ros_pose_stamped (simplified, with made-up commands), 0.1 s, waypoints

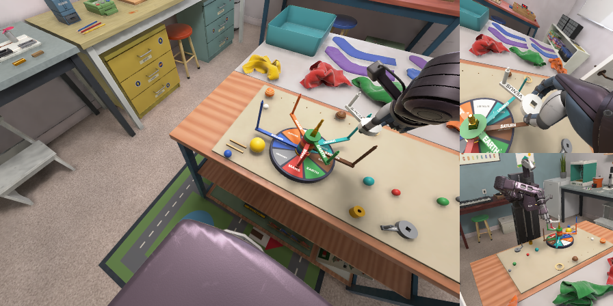R 513 -65 212, 11 19 -98, 89 -46 1, 37, tips 12 15 104, 20 64 105, 5 64 105, -8 36 46, -18 36 43. Base. Camera 106 40 514, 43 32 -85, 59 -80 0
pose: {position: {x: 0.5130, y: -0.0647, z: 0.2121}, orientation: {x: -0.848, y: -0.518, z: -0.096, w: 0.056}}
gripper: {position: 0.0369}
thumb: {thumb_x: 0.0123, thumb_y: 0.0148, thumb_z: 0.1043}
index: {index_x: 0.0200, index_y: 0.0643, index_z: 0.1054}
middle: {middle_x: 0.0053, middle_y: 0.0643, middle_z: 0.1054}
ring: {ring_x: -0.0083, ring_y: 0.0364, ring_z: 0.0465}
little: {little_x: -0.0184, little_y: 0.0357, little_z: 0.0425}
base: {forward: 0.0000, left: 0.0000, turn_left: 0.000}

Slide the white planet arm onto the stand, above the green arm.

pose: {position: {x: 0.5109, y: -0.0535, z: 0.2122}, orientation: {x: -0.875, y: -0.471, z: -0.099, w: 0.051}}
gripper: {position: 0.0223}
thumb: {thumb_x: 0.0162, thumb_y: 0.0490, thumb_z: 0.0922}
index: {index_x: 0.0178, index_y: 0.0448, index_z: 0.1004}
middle: {middle_x: 0.0053, middle_y: 0.0465, middle_z: 0.0999}
ring: {ring_x: -0.0084, ring_y: 0.0361, ring_z: 0.0466}
little: {little_x: -0.0178, little_y: 0.0348, little_z: 0.0426}
base: {forward: -0.0001, left: 0.0002, turn_left: 0.000}
